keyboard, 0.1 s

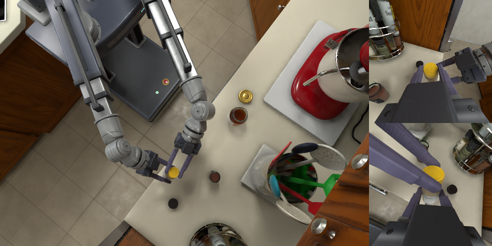R -54 899 -43, 61 72 -33, -28 -20 -94, 42. L -36 835 -33, -39 45 -80, -92 -22 33, 38. Camera 1887, 0 99 16, 100 0 0

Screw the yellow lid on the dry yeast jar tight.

R> d1 i1 q4 x10 L> k1 e4 l1 x38
